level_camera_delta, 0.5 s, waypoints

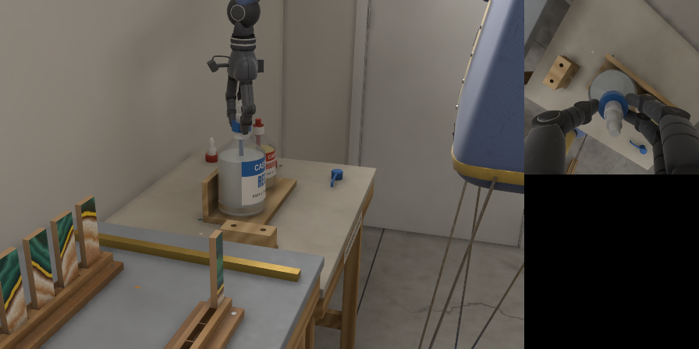R -48 417 1458, -2 100 1, -26 -2 97, 38, tips 0 -30 176, 15 31 178, -15 30 178. Base. Camera 667, 0 36 93, 100 0 0

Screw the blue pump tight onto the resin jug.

R500504501500500500486t500517495i500485496m500486496 B500500500
